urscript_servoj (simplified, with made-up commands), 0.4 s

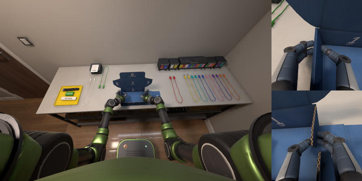R joints -5 -1 81 61 -52 44, 593 -91 827, 72 13 -68, 11 -99 -6, 0, tips 0 -8 145, 12 8 147, -12 5 144. L joints -3 -6 87 60 -42 42, 597 142 849, 81 4 -58, 4 -100 -1, 15, tips 0 18 144, 12 -14 145, -12 -14 145. Torso joints 704. Base. Head 0 58. Camera 100 -1 1696, 53 0 -85, 0 -100 0
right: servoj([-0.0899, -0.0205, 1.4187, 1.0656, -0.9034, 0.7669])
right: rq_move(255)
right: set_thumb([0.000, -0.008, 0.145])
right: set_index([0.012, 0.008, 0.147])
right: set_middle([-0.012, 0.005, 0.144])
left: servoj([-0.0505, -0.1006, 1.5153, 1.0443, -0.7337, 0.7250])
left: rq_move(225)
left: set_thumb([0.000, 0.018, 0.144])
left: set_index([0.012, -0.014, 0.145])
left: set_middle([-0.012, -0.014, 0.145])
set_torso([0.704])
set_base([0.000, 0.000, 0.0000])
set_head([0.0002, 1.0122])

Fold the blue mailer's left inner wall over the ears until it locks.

right: servoj([-0.0909, -0.0236, 1.3980, 1.0989, -0.8828, 0.7179])
right: set_thumb([0.000, 0.009, 0.136])
right: set_index([0.012, -0.002, 0.143])
right: set_middle([-0.012, -0.008, 0.138])
left: servoj([-0.0412, -0.0952, 1.4715, 1.1003, -0.7156, 0.6472])
left: rq_move(254)
left: set_thumb([0.000, -0.003, 0.135])
left: set_index([0.012, 0.000, 0.139])
left: set_middle([-0.012, -0.002, 0.140])
set_base([0.000, 0.000, 0.0001])
set_head([0.0026, 1.0113])
